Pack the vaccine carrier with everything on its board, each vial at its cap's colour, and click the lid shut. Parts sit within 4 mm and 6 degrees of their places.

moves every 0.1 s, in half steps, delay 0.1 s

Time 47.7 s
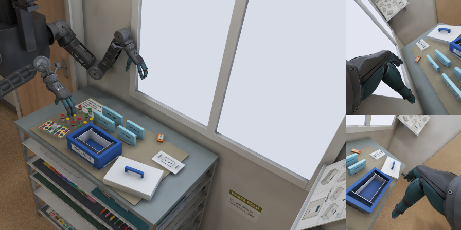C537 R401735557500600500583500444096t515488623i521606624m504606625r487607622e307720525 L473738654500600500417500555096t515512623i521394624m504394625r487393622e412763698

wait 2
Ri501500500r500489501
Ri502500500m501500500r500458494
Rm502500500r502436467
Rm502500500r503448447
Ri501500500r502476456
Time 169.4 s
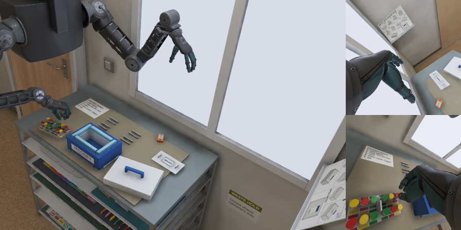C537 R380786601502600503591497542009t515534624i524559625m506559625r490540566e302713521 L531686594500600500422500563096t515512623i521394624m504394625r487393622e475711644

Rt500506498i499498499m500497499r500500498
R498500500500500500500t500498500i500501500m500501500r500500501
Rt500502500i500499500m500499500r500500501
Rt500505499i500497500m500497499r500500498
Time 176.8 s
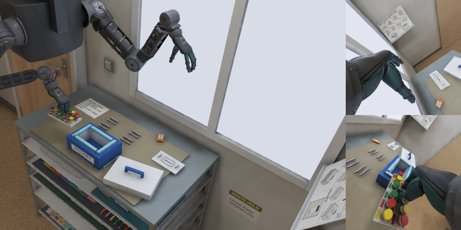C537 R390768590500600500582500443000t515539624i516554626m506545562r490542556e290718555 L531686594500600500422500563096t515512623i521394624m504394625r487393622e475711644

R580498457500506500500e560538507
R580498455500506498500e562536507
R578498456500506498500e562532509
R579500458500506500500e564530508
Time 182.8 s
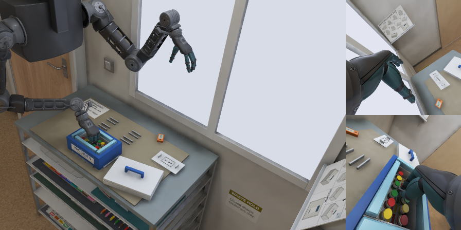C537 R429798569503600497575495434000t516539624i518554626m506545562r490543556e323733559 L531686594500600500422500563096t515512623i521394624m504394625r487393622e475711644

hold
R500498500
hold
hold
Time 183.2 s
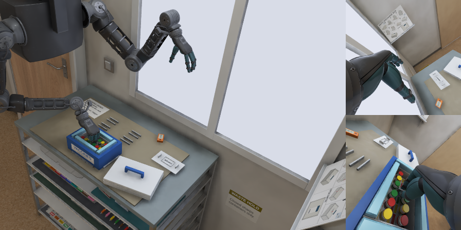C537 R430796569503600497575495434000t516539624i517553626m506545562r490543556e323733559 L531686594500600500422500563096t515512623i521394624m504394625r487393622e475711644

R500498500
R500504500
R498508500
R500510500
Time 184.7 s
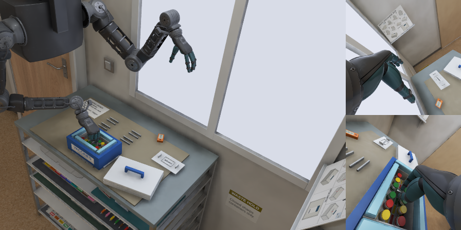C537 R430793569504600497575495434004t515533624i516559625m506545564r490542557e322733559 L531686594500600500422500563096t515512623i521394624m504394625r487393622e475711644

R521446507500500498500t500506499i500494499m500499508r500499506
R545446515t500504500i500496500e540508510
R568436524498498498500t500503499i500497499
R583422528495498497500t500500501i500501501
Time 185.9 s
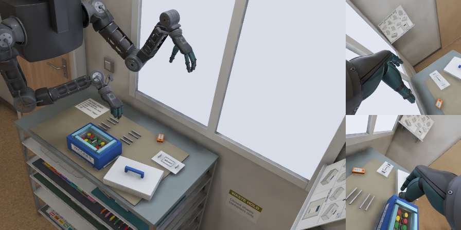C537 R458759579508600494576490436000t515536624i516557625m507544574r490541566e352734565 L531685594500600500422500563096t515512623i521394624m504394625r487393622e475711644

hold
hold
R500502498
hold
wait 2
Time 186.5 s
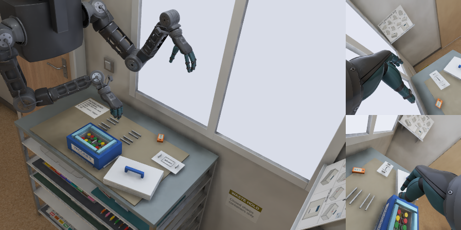C537 R458760579508600494576490436000t515536624i516557625m507544574r490541566e351734565 L531685594500600500422500563096t515512623i521394624m504394625r487393622e475711644

Rt500499501i500503501m500499501
Rt499489503i500511502m499500509
Rt500474503i502527503m498511533
Rt500461500i505539500m498541548
Rt501466498m500555541
Rt501476496i506520497m502546519
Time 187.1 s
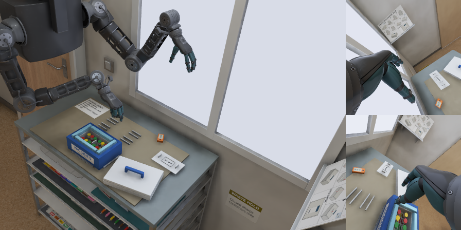C537 R458760579508600494576490436040t515513627i518583629m505553607r490541566e351734565 L531685594500600500422500563096t515512623i521394624m504394625r487393622e475711644

Rt500487497i504511497
Rm501513499
hold
hold
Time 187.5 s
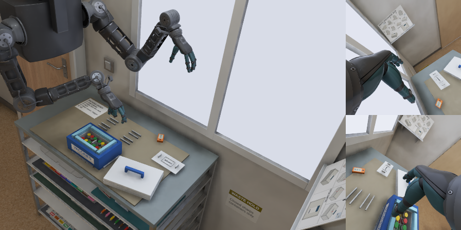C537 R458760579508600494576490436096t515489623i524604625m506600626r490541566e351734565 L531685594500600500422500563096t515512623i521394624m504394625r487393622e475711644

hold
Rm500501500 B504500500
B515501500
B530501500
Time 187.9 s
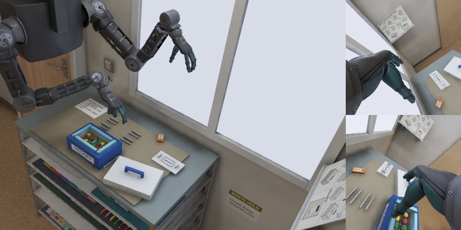C537 R458760579508600494576491436096t515488623i524606624m506606625r490541566e352734565 L531686594500600500422500563096t515512623i521394624m504394625r487393622e476711644

B545502500
R503498495 B554503500
B557503500
B554502501
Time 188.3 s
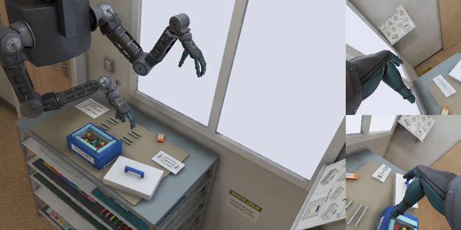C537 R472760568508600494576490436096t515488623i524606624m506606625r490541566e365734555 L545686584500600500422500563096t515512623i521394624m504394625r487393622e489711634

B546502501
B534502500
B518501500
hold
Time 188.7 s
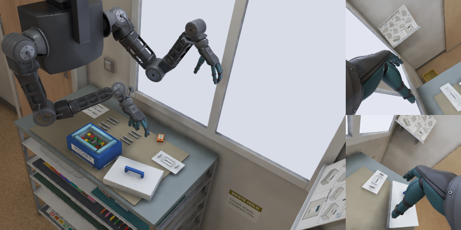C537 R489759556508600494576490436096t515488623i524606624m506606625r490541566e382734543 L562685572500600500422500563096t515512623i521394624m504394625r487393622e505711622

hold
hold
hold
hold
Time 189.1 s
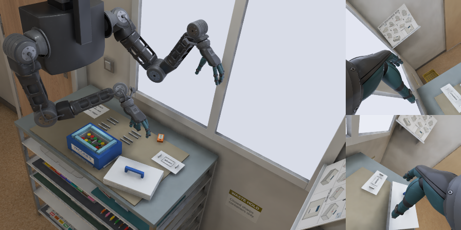C537 R489760556508600494576491436096t515488623i524606624m506606625r490541566e383734542 L562686572500600500422500563096t515512623i521394624m504394625r487393622e506711621

hold
R500506500 L500504500
R500518500e500518500 L500518500e500518500
R500534500e500536500 L500536500e500536500
R500548500e500546500 L500550500e498548500
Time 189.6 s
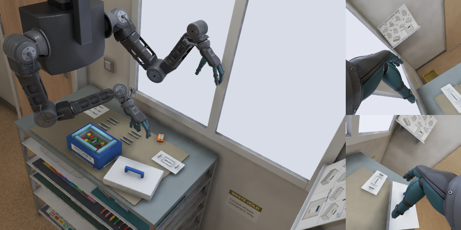C537 R489761556508600494576490436096t515488623i524606624m506606625r490541566e382735542 L562687572500600500422500563096t515512623i521394624m504394625r487393622e506712621

R500554500e498544500 L500554500e494550503
R500550500e498542500 L500550500e496546503
R498542500e500542500 L500540500e500540500
R500538500e500542500 L500536500e502540500
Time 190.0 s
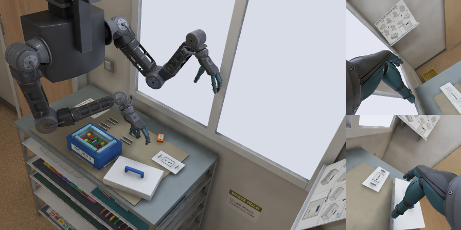C537 R489772556508600494576490436096t515488623i524606624m506606625r490541566e382745542 L562698572500600500422500563096t515512623i521394624m504394625r487393622e505722622

R500534500e502542500 L500534500e504538497
R500524500e504538501 L500526500e507530495
hold
hold
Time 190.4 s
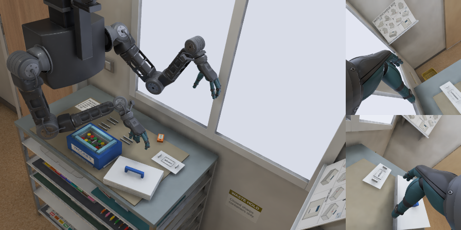C537 R489779556508600494576490436096t515488623i524606624m506606625r490541566e382753542 L562705572500600500422500563096t515512623i521394624m504394625r487393622e506730621

hold
hold
hold
Re504500487 L500500500
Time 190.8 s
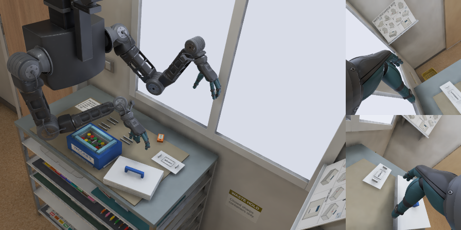C537 R489779556508600494576490436096t515488623i524606624m506606625r490541566e383754542 L562705572500600500422500563096t515512623i521394624m504394625r487393622e506731621

Re518498457
Re530494433
Re535488426
Re538484428
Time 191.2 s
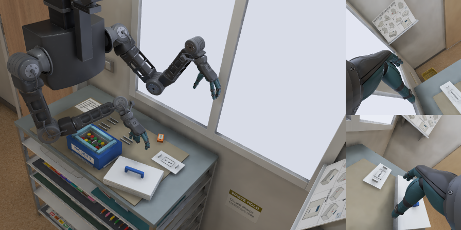C537 R489779556508600494576490436096t515488623i524606624m506606625r490541566e386753534 L562705572500600500422500563096t515512623i521394624m504394625r487393622e506731621

Re540478429
R498502500e540474433
Re543470437
Re544468443
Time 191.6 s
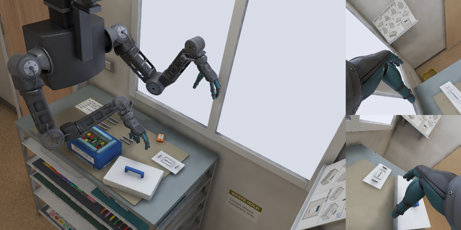C537 R489779556508599494576490436096t515488623i524606624m506606625r490541566e394749519 L562705572500600500422500563096t515512623i521394624m504394625r487393622e506730621

Re544464447
Rt500504501i500498501m500498500e545460451
R509506503t500517501i500488501m500488500e538470472
R521516505t500516501e526486498
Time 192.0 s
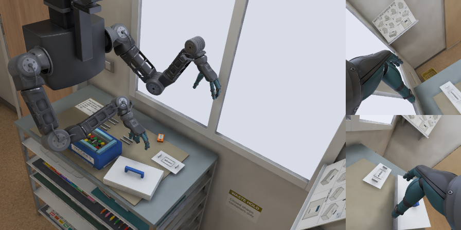C537 R489779556509599494576490436096t515488623i524606624m506606625r490541566e404741507 L562705572500600500422500563096t515512623i521394624m504394625r487393622e506731621

R530524512t500513500i500488500m500489500
R537530515498498500500t500512500i500489500m500488500
R541532514498498498500t500515500i500488500m500488500
R543530516t500516500i500488500m500488500
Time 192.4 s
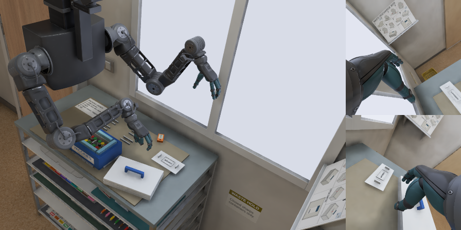C537 R495784558508599494576490436069t515506624i524590625m506592626r490541566e409740510 L562705572500600500422500563096t515512623i521394624m504394625r487393622e506731621

R541530516500498498500t500512500i500489500m500488500
R541532514t500509500i500488500m500488500e532488525
R541532514t500508500i500488500m500488500e536484523
R542530512498500498500t500508500i500488500m500488500
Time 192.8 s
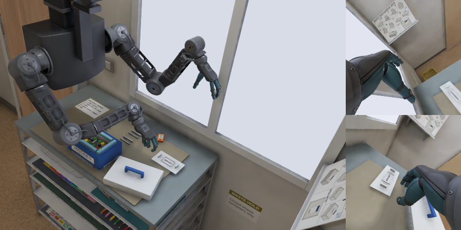C537 R504791561509599493577489437038t515523624i524575626m506576626r490541566e414739516 L562705572500600500422500563096t515512623i521394624m504394625r487393622e506730621

R541532516t500502499i500498499m500498499r500500499
R541530516500498498500t500499500i500498500m500498500r500499500
R538528512499498496500t500501500i500498500m500498500
R532524509t500506499i499494499m500494499r500500499
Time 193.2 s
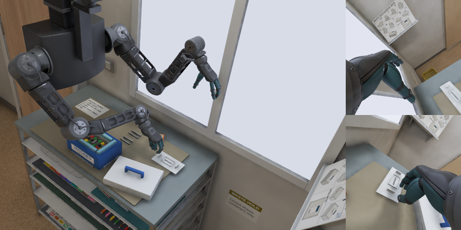C537 R513798564510599492577487438025t515528624i524567625m506568625r490540566e421736524 L562705572500600500422500563096t515512623i521394624m504394625r487393622e506731621

R519516507t500501500i500498500m500498500r500500499
R509506505t500501500i500499500m500499500
R502500500t500498501r500500501
Rt500502500m500498500
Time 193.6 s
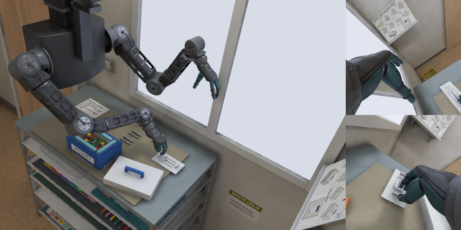C537 R517801566511599492577486438019t515530624i524563625m506564625r490540565e423735529 L562705572500600500422500563096t515512623i521394624m504394625r487393622e506731621

Rt500501500m500499500
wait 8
R500498502
hold
hold
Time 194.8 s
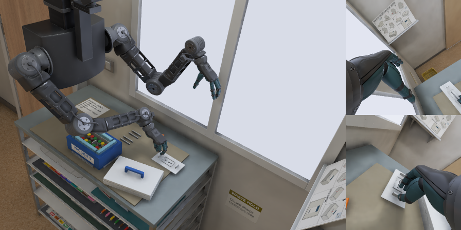C537 R517801566511599492577486438017t515531624i524563625m506563625r490540566e423735529 L562705572500600500422500563096t515512623i521394624m504394625r487393622e506731621

hold
R500518502
R500534502t500504500i500495500m500495500
R501534504
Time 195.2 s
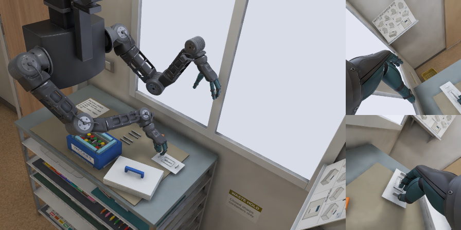C537 R518803566511599492577486438017t515531624i524563625m506563625r490540566e423735529 L562705571500600500422500563096t515512623i521394624m504394625r487393622e506731621

R500522502t500504500i500495500m500495500
R500512500t500504500i500495500m500495500
Rt500504500i500495500m500495500
R500502500t500504500i500495500m500495500
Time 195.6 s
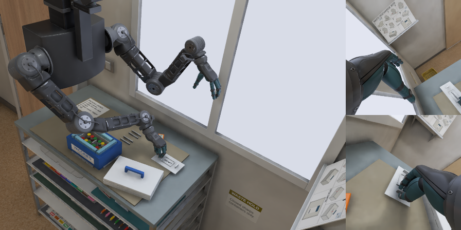C537 R518807566511599492577486438006t515536624i524557626m506557626r490540566e423736532 L562705572500600500422500563096t515512623i521394624m504394625r487393622e506731621

R500502500t500501500i500496500m500499500
Rt501507498i499497499m500496498r500500499
R500500500t502515494i498494497m499493496r500500497
Rt502520492i497492496m499491495
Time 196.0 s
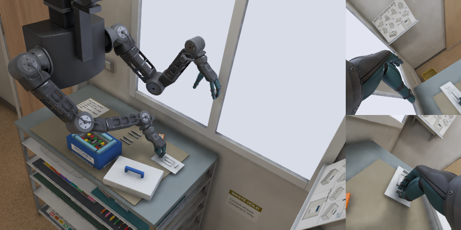C537 R518808566511599492577486438002t515537624i524554626m507555626r490540566e423736532 L562705572500600500422500563096t515512623i521394624m504394625r487393622e506731621

R500496500i498491496r500500497
R500490500t502519493i498490496m499490495r500500497
R500482500
R500468500r500500497e505492483
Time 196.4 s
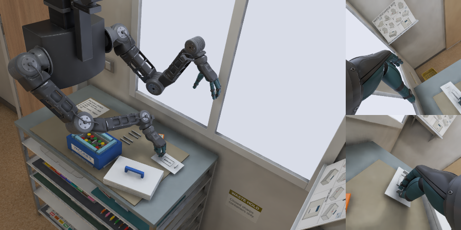C537 R518806566511599492577486438001t515538624i523554625m506554625r490540562e423736532 L562705572500600500422500563096t515512623i521394624m504394625r487393622e506731621

R500450500
R492424501r500501497
R478404503
R454402505e489500453
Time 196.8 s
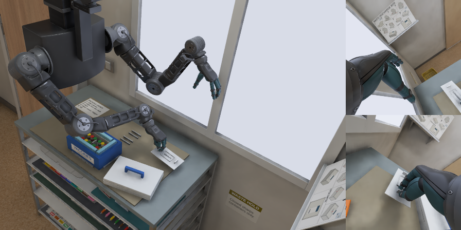C537 R516793567511599492577486438001t515539624i523554625m505555625r490541559e423735527 L562705572500600500422500563096t515512623i521394624m504394625r487393622e506730621

R430418507t502518493i498489496r500501498
R406446510
R391472513498500502500
R383490514r500501499e449524469
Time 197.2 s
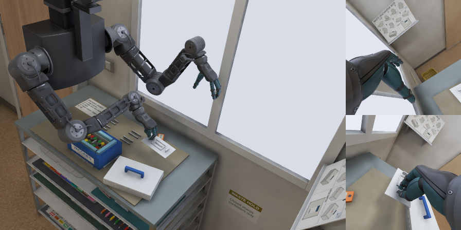C537 R500778568512599492577486438001t515539624i524554626m505555625r490542556e418736517 L562705572500600500422500563096t515512623i521394624m504394625r487393622e506731621

R381498514e449522471
R381502514e446522478
R381504514e447522482
R383504516e438524489
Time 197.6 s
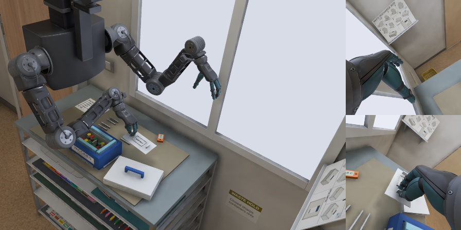C537 R478777570511599491578486438001t515539624i524554626m505555625r490543556e407741511 L562705572500600500422500563096t515512623i521394624m504394625r487393622e506730621

R383502516e408538508
R383500516500500500500e378546525
R381502516e359542534
R383500514e352526537
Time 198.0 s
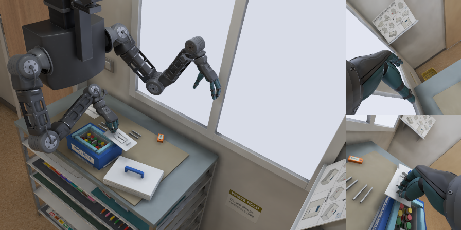C537 R450777574511599492578486438001t515539624i524554626m505555625r490543556e388749512 L562705572500600500422500563096t515512623i521394624m504394625r487393622e506730621

R385502514e350510537
R389504513e353494532
R399506511e366480526
R427508509e400476519
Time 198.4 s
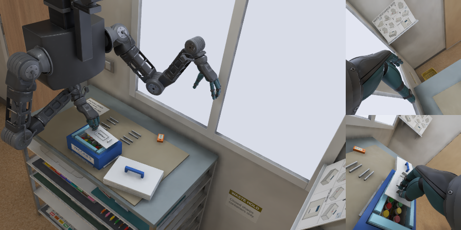C537 R426778577511599492578486438001t515539624i524554626m505555625r490543556e356751519 L562705572500600500422500563096t515512623i521394624m504394625r487393622e506731621

R454510505e433480512
R480506501e467490507
hold
R502500500
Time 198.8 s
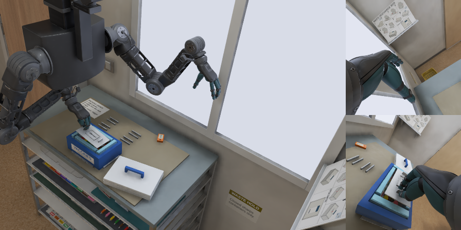C537 R417779577511599491578486438001t515539624i524554626m505555626r490543556e341747522 L562705572500600500422500563096t515512623i521394624m504394625r487393622e506731621

hold
Ri497488495
hold
hold
